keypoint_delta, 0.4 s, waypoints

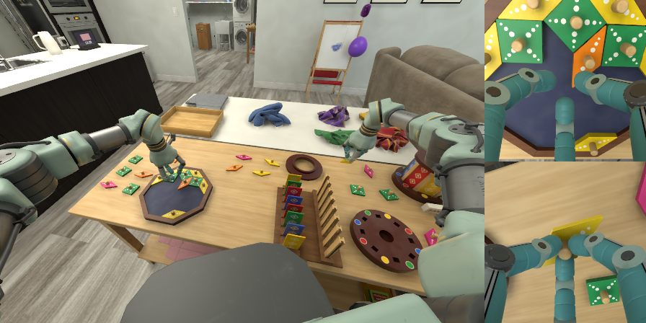R 488 504 564, 7 99 13, 54 7 -84, 7, tips 0 -12 146, 11 6 146, -10 5 146. L -278 503 466, 5 99 9, 93 -8 35, 20, tips 0 18 146, 16 -9 147, -16 -9 147. Base. Head -12 43. Camera 586, 0 68 73, 100 0 0

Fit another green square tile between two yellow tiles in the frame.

R351451455495502491493500508t500505497i492496495m507496496 L440496498491502492501499493t500500500i500500500m500500500 B500500500
